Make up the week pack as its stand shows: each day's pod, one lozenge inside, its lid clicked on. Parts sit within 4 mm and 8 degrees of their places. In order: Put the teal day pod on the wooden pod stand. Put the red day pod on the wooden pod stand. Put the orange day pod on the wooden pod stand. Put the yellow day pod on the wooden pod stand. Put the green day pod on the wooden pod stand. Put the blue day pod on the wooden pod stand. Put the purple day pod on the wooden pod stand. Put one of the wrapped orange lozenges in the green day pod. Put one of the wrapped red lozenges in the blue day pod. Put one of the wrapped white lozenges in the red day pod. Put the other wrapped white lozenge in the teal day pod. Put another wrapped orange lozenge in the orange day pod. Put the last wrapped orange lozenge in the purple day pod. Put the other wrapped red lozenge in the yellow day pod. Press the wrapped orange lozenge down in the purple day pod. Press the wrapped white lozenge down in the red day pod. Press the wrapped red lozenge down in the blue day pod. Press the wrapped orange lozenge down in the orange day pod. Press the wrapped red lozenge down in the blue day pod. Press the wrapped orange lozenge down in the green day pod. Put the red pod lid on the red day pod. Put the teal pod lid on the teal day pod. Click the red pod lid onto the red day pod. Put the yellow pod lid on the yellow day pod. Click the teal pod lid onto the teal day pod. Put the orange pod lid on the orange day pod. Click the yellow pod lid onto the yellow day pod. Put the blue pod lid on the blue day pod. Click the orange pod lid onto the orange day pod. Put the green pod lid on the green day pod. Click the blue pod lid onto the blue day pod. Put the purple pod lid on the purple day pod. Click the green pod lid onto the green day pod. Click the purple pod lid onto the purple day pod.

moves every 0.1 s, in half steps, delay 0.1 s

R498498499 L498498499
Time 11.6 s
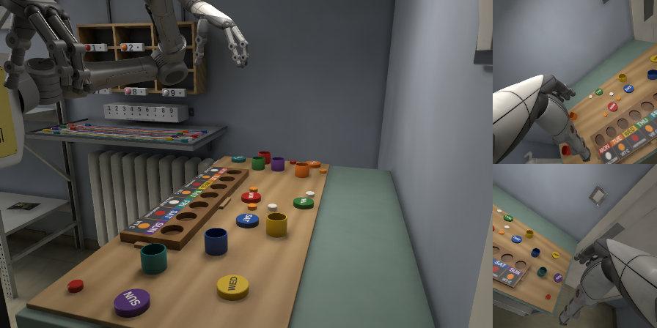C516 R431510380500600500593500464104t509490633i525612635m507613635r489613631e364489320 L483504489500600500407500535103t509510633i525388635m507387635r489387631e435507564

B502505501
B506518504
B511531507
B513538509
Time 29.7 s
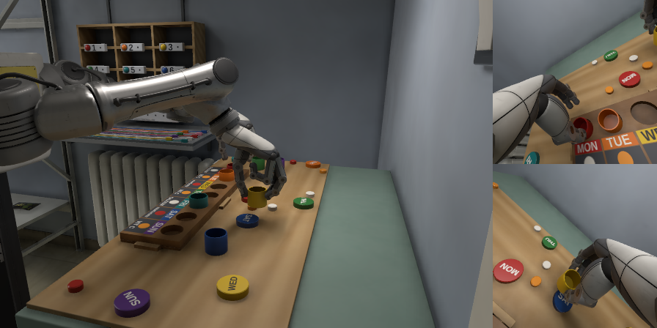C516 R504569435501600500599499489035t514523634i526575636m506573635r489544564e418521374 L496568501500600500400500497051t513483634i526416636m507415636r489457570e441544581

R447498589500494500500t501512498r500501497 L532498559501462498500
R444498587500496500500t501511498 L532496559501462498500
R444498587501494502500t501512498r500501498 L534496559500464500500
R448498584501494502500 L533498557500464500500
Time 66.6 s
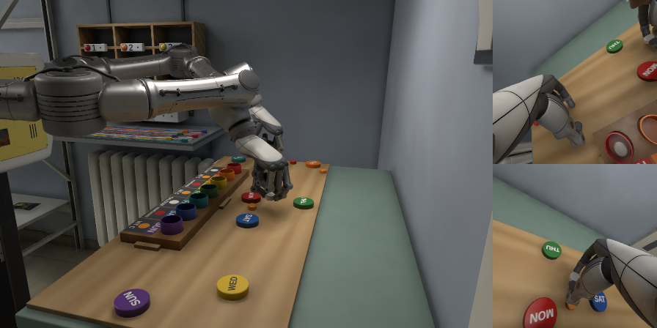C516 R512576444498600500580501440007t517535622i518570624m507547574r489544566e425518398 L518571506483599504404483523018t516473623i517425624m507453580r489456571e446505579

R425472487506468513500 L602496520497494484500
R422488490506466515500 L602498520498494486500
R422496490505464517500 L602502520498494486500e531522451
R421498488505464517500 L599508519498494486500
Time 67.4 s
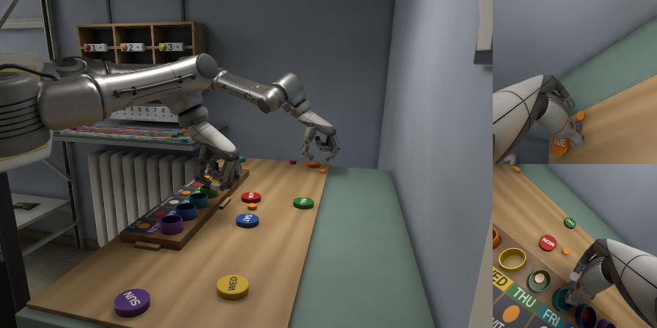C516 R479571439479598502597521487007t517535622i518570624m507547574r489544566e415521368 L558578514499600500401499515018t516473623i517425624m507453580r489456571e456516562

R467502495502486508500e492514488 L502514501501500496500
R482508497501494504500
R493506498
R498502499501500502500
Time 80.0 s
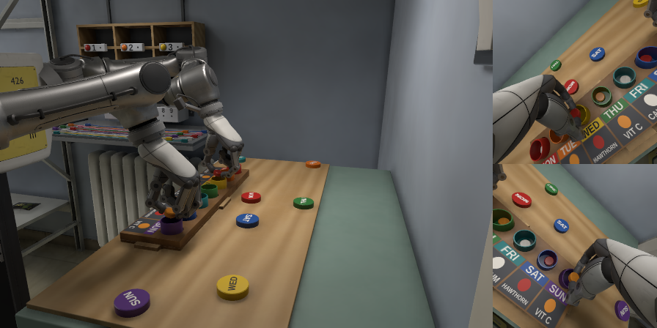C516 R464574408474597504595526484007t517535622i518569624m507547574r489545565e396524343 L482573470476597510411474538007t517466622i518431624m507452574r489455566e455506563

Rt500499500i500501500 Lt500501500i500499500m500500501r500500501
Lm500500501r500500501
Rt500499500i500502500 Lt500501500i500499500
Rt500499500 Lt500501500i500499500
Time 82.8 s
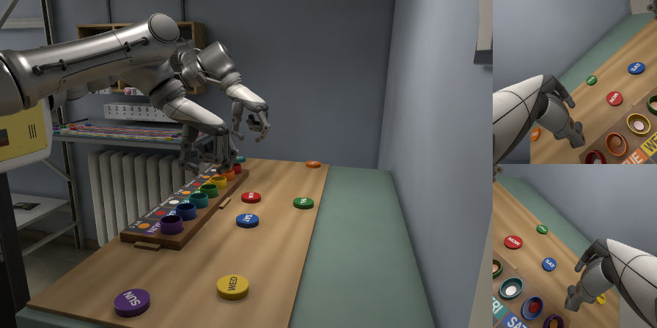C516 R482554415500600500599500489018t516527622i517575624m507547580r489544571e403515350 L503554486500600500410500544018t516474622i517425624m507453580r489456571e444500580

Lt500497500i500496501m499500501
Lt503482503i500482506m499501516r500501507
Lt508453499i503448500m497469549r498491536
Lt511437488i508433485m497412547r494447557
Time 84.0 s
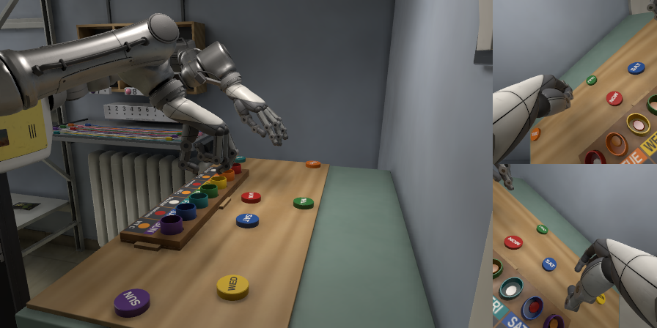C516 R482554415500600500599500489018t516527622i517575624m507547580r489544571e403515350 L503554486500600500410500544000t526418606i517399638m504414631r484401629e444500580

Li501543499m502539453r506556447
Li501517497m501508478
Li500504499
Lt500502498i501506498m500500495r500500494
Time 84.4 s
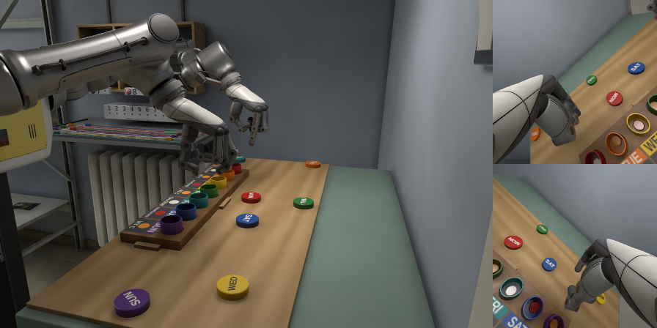C516 R482554415500600500599500489018t516527622i517575624m507547580r489544571e403515350 L503554486500600500410500544000t523451588i518443636m506453585r490457577e444500580

Rt500502501i500504501m500500501 Lm500501497r500499495
Rt502514504i500520505m499499516r500499507 Lm500500496
Rt507544500i504554499m497531549r498509536 Li500503499
Rt512566485i509568484m497588547r495554557
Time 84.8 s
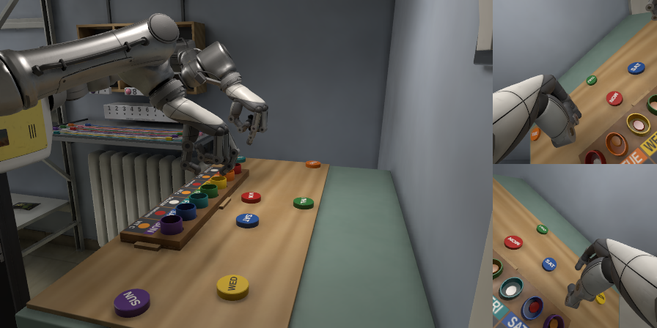C516 R482554415500600500599500489015t518543627i517599629m506549602r489542583e403515350 L503554486500600500410500544000t523452586i519449634m506453580r490456572e444500580

Rt512560477m499610515r492601534
Rt508535480i508523485m501582485r493601496
Rt503514488i504508493m501534481r498561475
Rt501503497i501500500m500507494 Li500499500
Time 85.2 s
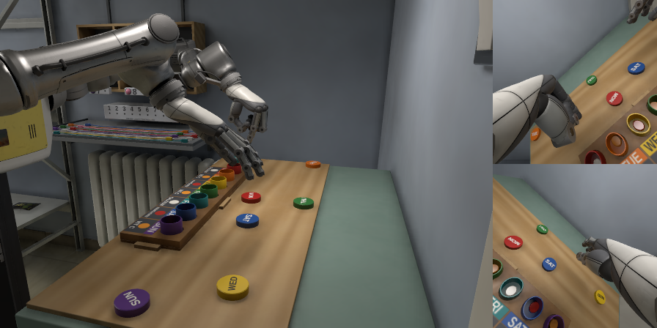C516 R482554415500600500599500489038t529601606i528650609m505659617r481651611e403515350 L503554486500600500410500544000t523452586i519450634m506453580r490456572e444500580

Rt499494500i494476519m499479513r501495504
Rt497478498i490442530m499427517r502452523 Li500500501
Rt494459488i492414522m501396482r506404505 Li500501500
Rt494454483i496430508m503416453r507404462
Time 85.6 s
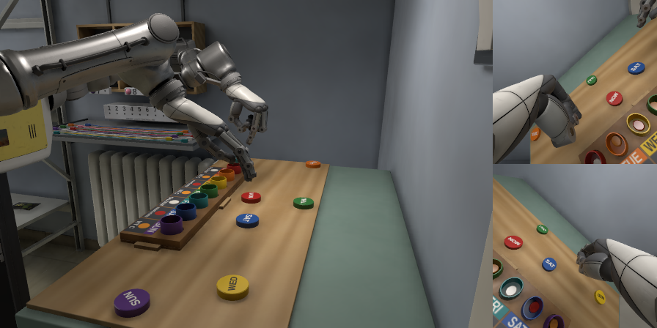C516 R482554415500600500599500489000t526581604i518597638m504585631r484602629e403515350 L503554486500600500410500544000t523452586i519450634m506453580r490456572e444500580

Rt496467484i501455497m502462453r505441445
Rt498486491i502479496r502483462 Li500499501
Rt500496498i501493498
Rt500499499i500497499m500500495r500500494 Li500498501
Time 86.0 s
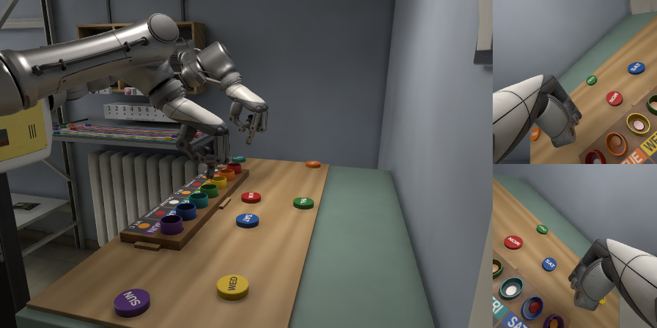C516 R482554415500600500599500489000t522549589i519553635m506547585r489543575e403515350 L503554486500600500410500544000t523452586i519449634m506453580r490456572e444500580

R493498496501500498500t500499498 L496498501499502498500
R486498494502498493500 L492498507497506497500
R471500488504494486500 L484498517492510494500
R455504482504488478500 L479498527486516489500
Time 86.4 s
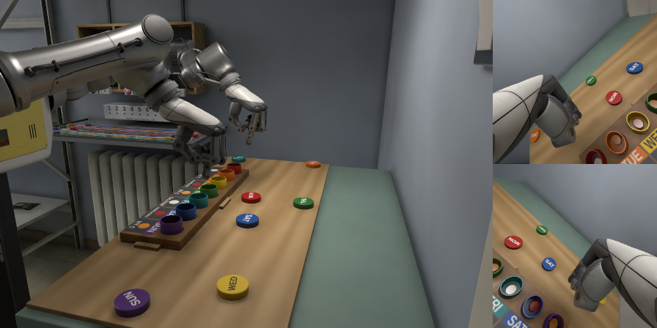C516 R480555414505600501599495491000t522548587i519551634m506548581r489543571e399516346 L502554488502600497412503548000t523452586i519448635m506453580r490456572e441500584

R445518477507486473500 L473500535483520486500
R440536474508484471500 L470506540481522487500
R445556475507486473500 L470522540481524487500
R455568480506488477500 L472542540479524485500
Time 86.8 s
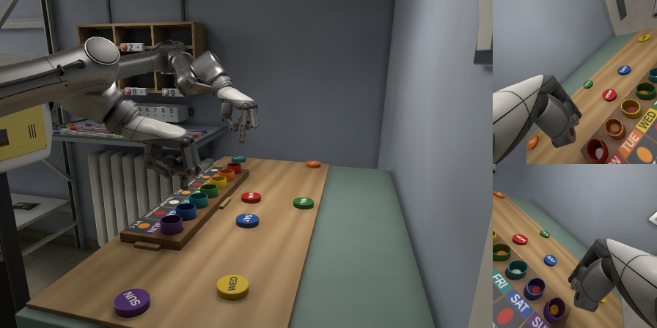C516 R469562409526596507597474501000t522548587i519551634m506548581r489543571e382525332 L496556495511598483423519560000t523452586i519448635m506453580r490456572e428501597

R469562488506492484500 L473558537481522487500
R484544494 L478566531485518490500
R493530498501498498500 L485560521490512495500
R498528499 L491544511
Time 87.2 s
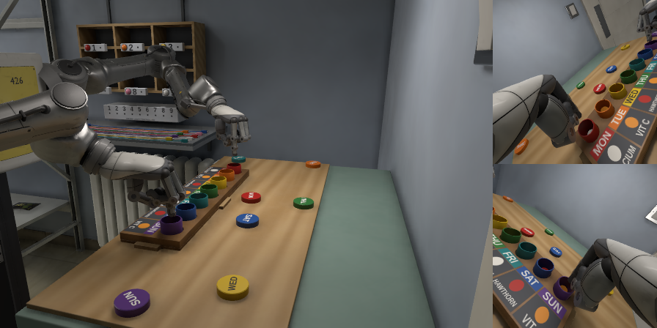C516 R465573408533594511594467504000t522548587i519551634m506548581r489543571e374533328 L492569502516594471433532567000t523452586i519448635m506453580r490456572e419507604

R498526499 L494528502498502499500
R498522499 L498524499
R498518499 L498524501
R498510499 L498524501
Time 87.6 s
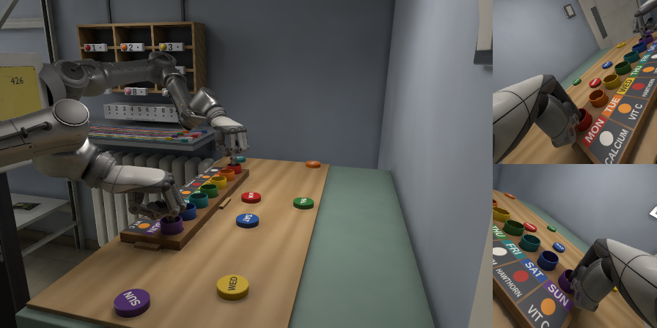C516 R465578407533594511594467505000t522548587i519551634m506548581r489543571e373536329 L492575502516594470434533568000t523452586i519448635m506453580r490456572e420512605

R496504501 L498518499
R494500502 L498510499
R492500502 L498504499
R494500500i500501500 L501500498
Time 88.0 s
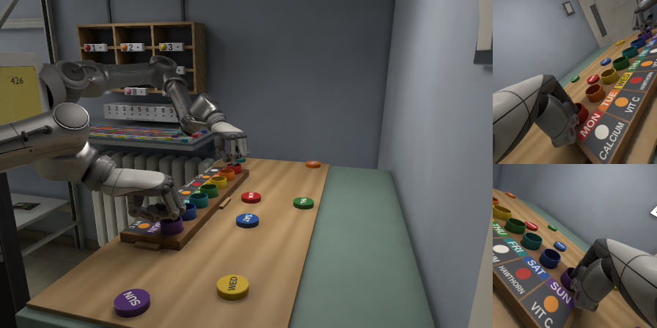C516 R464578408533594511594467505000t522548587i519551634m506548581r489543571e373537329 L492578502516594469434533568000t523452586i519448635m506453580r490456572e420515605

R496498499
R498492499i500502501 L501500498
R498480501 L501496498
R498466501 L499492498i499500500
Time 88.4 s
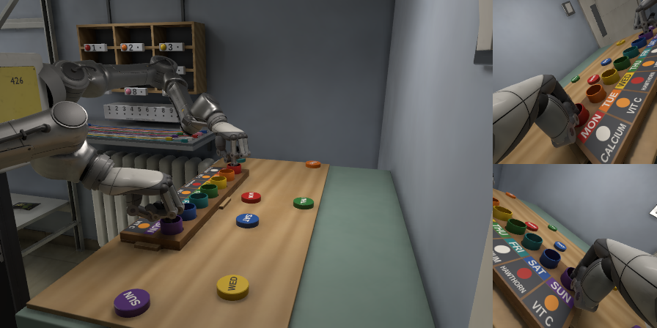C516 R464577408533594511594467504000t522547587i519551634m506548581r489543571e373536329 L493578502516594470434533568000t523452586i519448635m506453580r490456572e421515604

R499462502i500501500 L498480499
R500466508 L496466499
R507474523 L495460497
R515484544 L495466491
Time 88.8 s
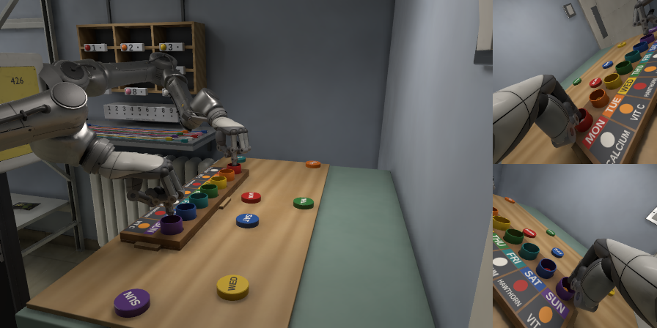C516 R465570410533594511594467505000t522547587i519549634m506548581r489543571e376532330 L492572501516594470434533567000t523452586i519448635m506453580r490456572e420510604

R518494555i499502501 L493474475
R519502557 L486484452
R515508544 L480494439e537522477
R506514521 L479500437
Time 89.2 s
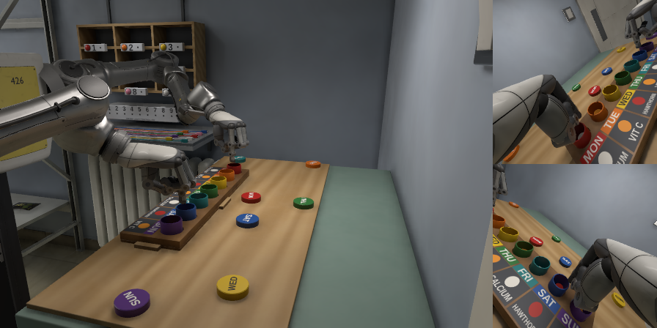C516 R469570422532594511594467505000t522548587i519551634m506548581r489543571e387535337 L490569493516594470434533568000t523452586i519448635m506453580r490456572e425511601

R499522504i500501500 L484506453
R496526499 L488516474
R496524499 L493522492
R498522501 L498524499500500500500
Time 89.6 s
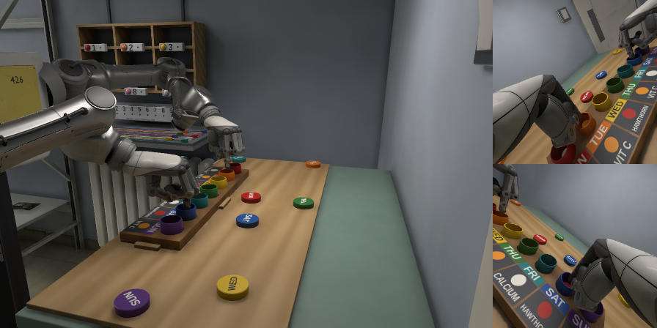C516 R469576423533594511594467505000t522548587i519552634m506548581r489543571e387538338 L488573486516594470434533568000t523452586i519448635m506453580r490456572e429517598

R498518501 L498524501
R498510499 L498522499
R496504499 L498518499
R494502502i499503501 L498510499
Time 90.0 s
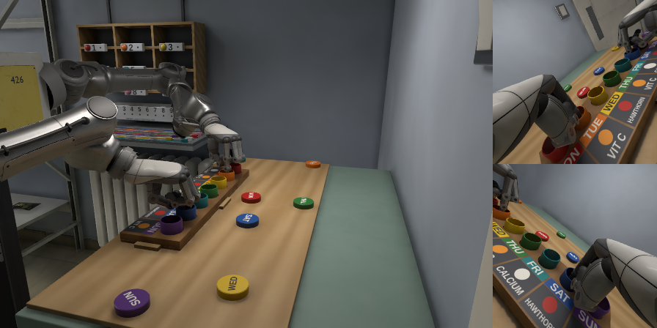C516 R469578423533594511594467505000t522548587i519552634m506548581r489543571e386540338 L488578486516594470434533568000t523452586i519448635m506453580r490456572e429521598

R493500504 L496504501
R493500504 L493500504
R495498504i500501501 L491500505
R496492501 L493500504
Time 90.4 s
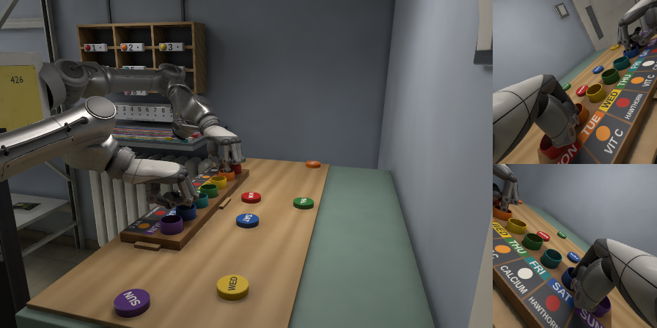C516 R468578424533594511594467504000t522548587i518555636m506548581r489543571e387540339 L487578487516594470434533567000t523452586i518448635m506453580r490456572e428522599

R498480501i500498499 L495496504i500501500
R498466499i501496499 L496490501
R499458498499502502500 L498480499
R501458496499502504500i500501500 L498466499
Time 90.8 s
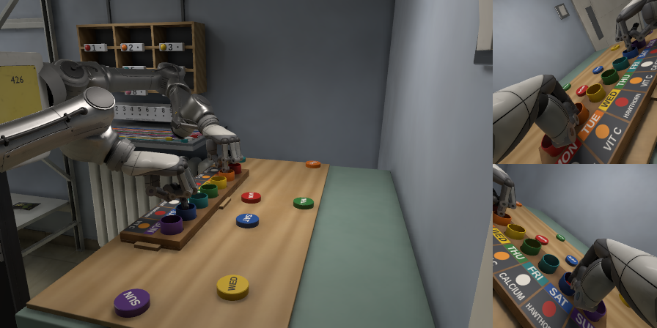C516 R468572424532594510594467504000t522548587i519551634m506548581r489543571e388536339 L487576487516594470434533567000t523452586i519449634m506453580r490456572e428520599

R512444490498504509500e518462505 L498460499
R528422481495510518500e534442515 L501458498502498501500
R539418478493514525500 L510448497506492505500
R545440474493516531500i500502501 L522424496510486507500
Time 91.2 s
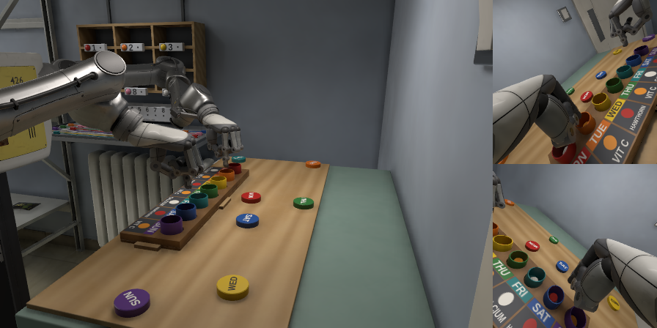C516 R474558420521598506598479498000t522547587i519549634m506548581r489543571e395524342 L488567487515595472432531566000t523452586i519449634m506453580r490456572e428512598

R543466475494514531500 L529420493516480512500
R537484477495512524500 L535436492519476515500
R524498482494510516500i499501500 L537462491521476515500e545464449
R512502490497506509500 L538482493521476515500e550476442
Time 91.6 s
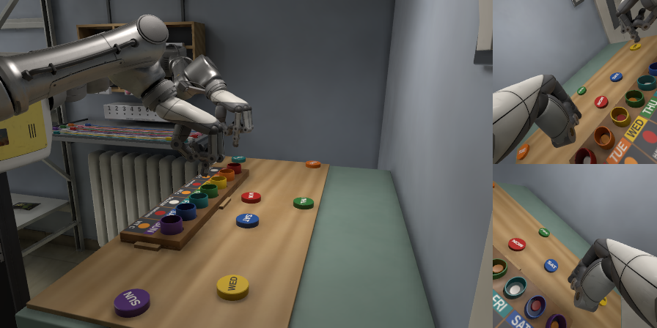C516 R481554415501600501599499490000t522548587i519551634m506548581r489543571e402517349 L496554486508599486419515557000t523452586i519449634m506453580r490456572e436502590

L534490494520476513500
R498498499 L527496494518480511500
L519498494512486507500
L510500497
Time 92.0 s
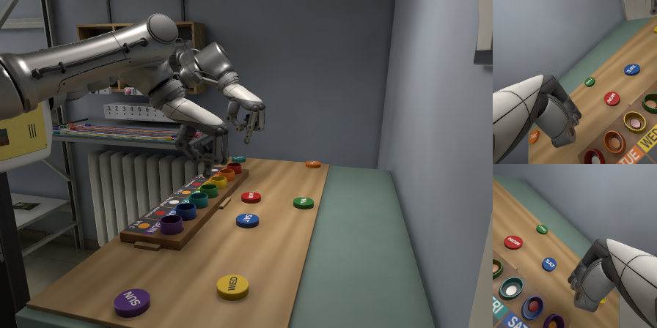C516 R482554415500600500599500489000t522547587i519549634m506548581r489543571e403516350 L502554486500600499411501546000t523452586i519449634m506453580r490456572e443500581

L502502499502498499500
hold
R498498499
Ri500502501 L498498499500500500500
hold
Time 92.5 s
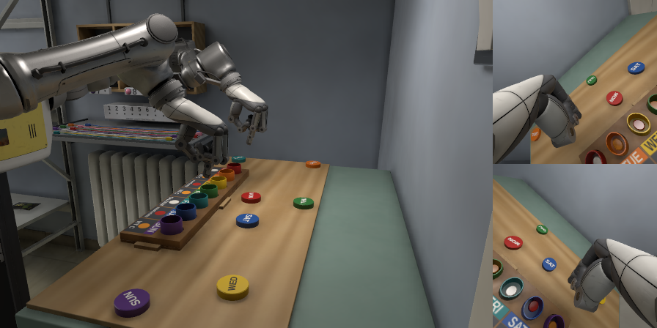C516 R482554415500600500599500489000t522547587i519549634m506548581r489543571e403516350 L503554486500600500411500545000t523452586i519449634m506453580r490456572e444500580

hold
R490498503501498496500 L488498489498500499500
R483498507502494491500 L479498477496500495500
R472502512503490482500 L463498461493500490500
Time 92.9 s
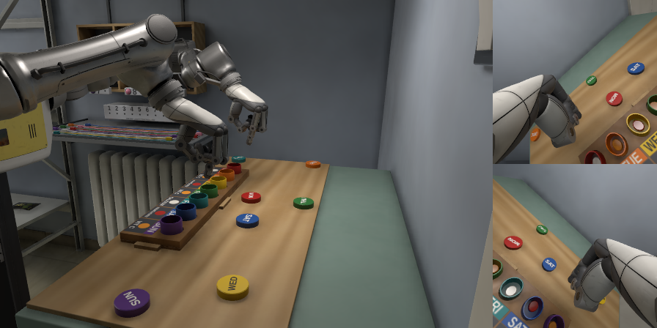C516 R481554416502600500599498490000t522548587i519551634m506548581r489543571e401517348 L502554485501600499411501545000t523452586i519449634m506453580r490456572e444500580

R463510517507488475500 L450498444487500485500
R456528519508486471500 L442504432485500484500
R456548521508486471500 L437516429484500482500
R462562520507486475500 L437536427484500482500e532564459
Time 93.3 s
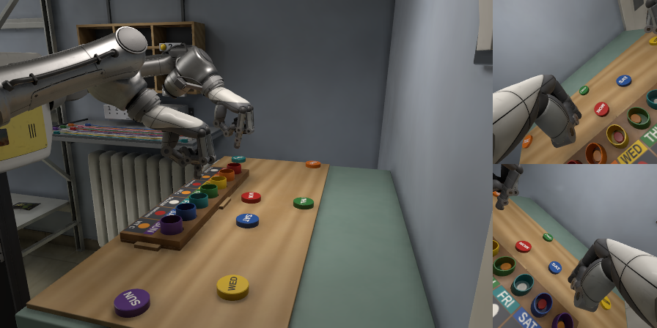C516 R474559420521598506598479499000t522548587i519551634m506548581r489543571e393525341 L492555472512599490411515544000t523452586i519449634m506453580r490456572e448508576

R471568515505488480500 L440554430484500482500e534578452
R481554508503494489500 L450562442485500486500
R491534505503498495500 L462562455489500491500
R495526504 L478548475494502493500
